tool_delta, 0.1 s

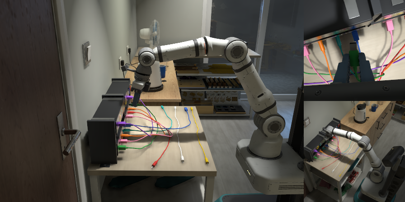R -80 454 1156, -25 97 7, 23 -1 97, 15. Base. Camera 624, 0 36 93, 100 1 0

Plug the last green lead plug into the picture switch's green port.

R507488512505501486485
